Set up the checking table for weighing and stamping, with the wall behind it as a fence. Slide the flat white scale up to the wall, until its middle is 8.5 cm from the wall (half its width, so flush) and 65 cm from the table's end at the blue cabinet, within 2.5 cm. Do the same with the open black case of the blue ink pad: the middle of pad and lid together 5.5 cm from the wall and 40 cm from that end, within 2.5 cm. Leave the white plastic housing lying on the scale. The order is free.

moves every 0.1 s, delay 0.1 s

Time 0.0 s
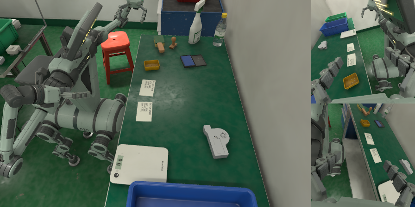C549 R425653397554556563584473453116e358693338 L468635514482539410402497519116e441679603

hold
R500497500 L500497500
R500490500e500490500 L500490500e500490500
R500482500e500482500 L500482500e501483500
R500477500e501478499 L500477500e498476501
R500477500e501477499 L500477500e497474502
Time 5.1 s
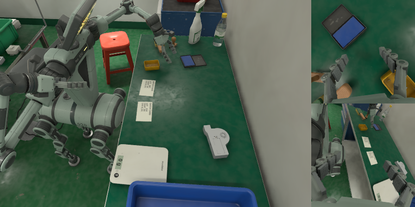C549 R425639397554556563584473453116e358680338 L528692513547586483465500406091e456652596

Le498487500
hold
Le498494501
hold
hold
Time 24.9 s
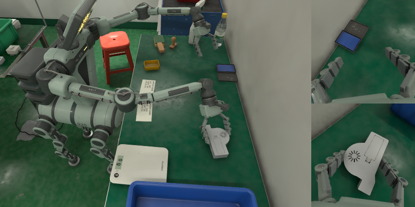C549 R571696372527575440409500459096e472657391 L581680506537578450419500441116e482650571

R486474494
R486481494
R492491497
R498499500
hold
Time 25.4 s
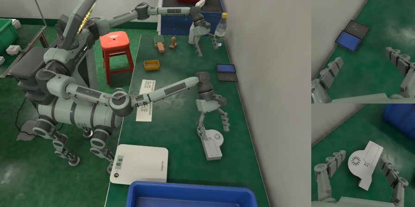C549 R567688370527575440409500459097e469655384 L581680506537578449419500441116e482650571

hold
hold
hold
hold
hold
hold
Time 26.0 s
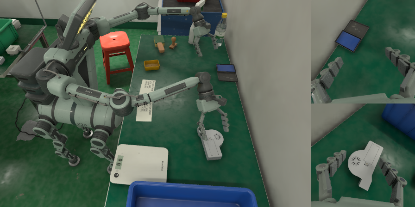C549 R567688370527575440409500459086e469655384 L581680506537578450419500441116e482650571

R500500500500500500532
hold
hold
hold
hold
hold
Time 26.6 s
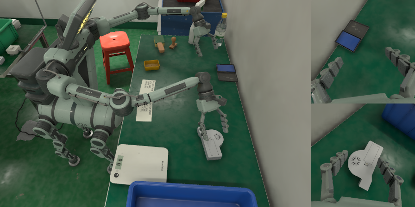C549 R567688370527575440409500459091e469655384 L581680506537578449419500441116e482650571

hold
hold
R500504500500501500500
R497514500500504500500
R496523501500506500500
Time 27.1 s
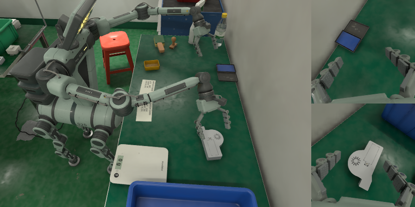C549 R566690370526575440408500461116e470656384 L581680506537578450419500441116e482650571

R497525500500504500500
R499521500500502500500
R499511500
hold
hold
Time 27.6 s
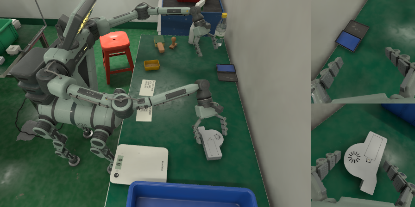C549 R565699370522575438406500466116e470660385 L581680506537578450419500441116e482650571

R500500500500500500468
hold
hold
hold
hold
hold
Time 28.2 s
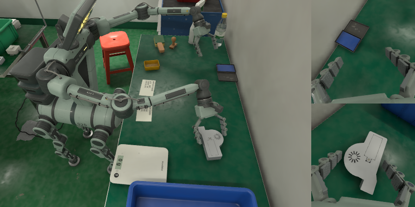C549 R565699370522575438406500466107e470660385 L581680506537578450419500441116e482650571

hold
hold
R499496500
R498486499
R495476497e498485492
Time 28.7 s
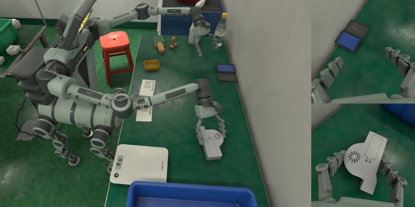C549 R565697370522575438406500466095e470659385 L581680506537578450419500441116e482650571

R487473496e493481481
R484479494e490485479
R491490496
R498498499 L500501500
hold
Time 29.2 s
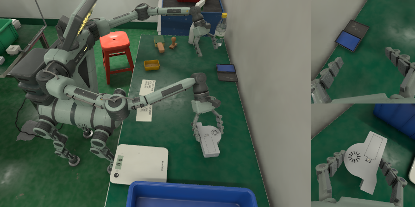C549 R560688368522575438406500466095e467653378 L581680506537578449419500441116e482651571

hold
R485500492500496500500
R469500483500491500500
R457499477501488500500
R452498478501487501500 L499499500
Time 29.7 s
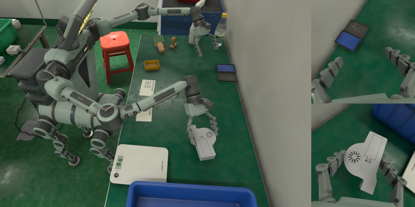C549 R549688363530575441411501455095e456655360 L581680506537578449419500441116e482651571

R450499480500486501500
R449499481500485501500
R448499482500484501500
R448499484500483501500
R449500485500483501500
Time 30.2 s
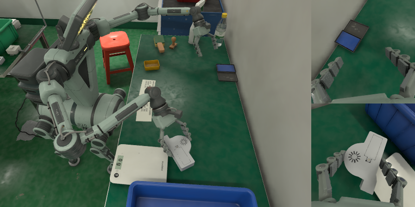C549 R524687354545575451426501433095e430657340 L581680506537578449419500441116e482651571

R449501485500482502500
R449502485500482501500
R451506485500483501500
R461510487500487501500
R473514490500491501500
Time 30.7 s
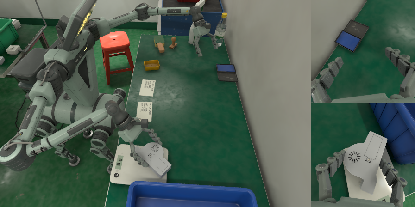C549 R497689346558575468451500413095e390657329 L580680506537578449419500441116e482651571

R485515494500495500500
R493513498500498500500
R498507500
hold
hold
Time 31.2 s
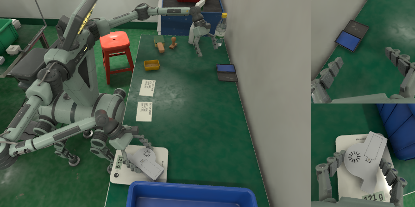C549 R492695344560575472457500410095e376655330 L580680506537578449419500441116e482651571

R500501499500500500521
hold
hold
R500500500
hold
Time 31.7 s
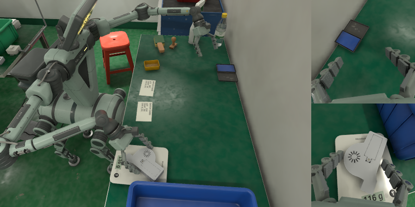C549 R491695344560575472457500410112e376655330 L581680506537578450419500441116e482651571

hold
R498494501500498501500
R493485502500496501500
R488480502500492502486
R485481500500487503500
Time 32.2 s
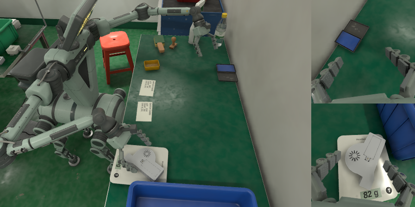C549 R489691344560576475462500408116e375655330 L581680506537578449419500441116e482651571

R485484498500484503500
R486489497500482504500
R487493494500482504500
R487496493500482504500
R487498492500482504500
